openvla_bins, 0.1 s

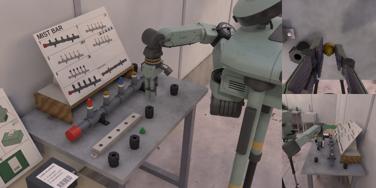R 48 -2 1382, 1 85 53, 55 -44 71, 20. Base. Camera 798, 0 -85 -53

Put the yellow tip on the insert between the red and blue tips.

112 123 119 128 129 129 23 128 128 128
